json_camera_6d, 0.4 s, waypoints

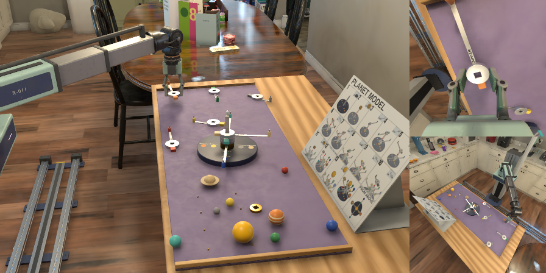R -124 -177 1981, 2 88 47, 100 -1 -3, 46. Camera 819, -2 -88 -47
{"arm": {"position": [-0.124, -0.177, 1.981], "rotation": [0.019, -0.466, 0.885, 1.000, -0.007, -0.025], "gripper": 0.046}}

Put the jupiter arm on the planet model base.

{"arm": {"position": [-0.055, -0.169, 1.823], "rotation": [-0.396, -0.418, 0.818, 0.918, -0.199, 0.343], "gripper": 0.037}}
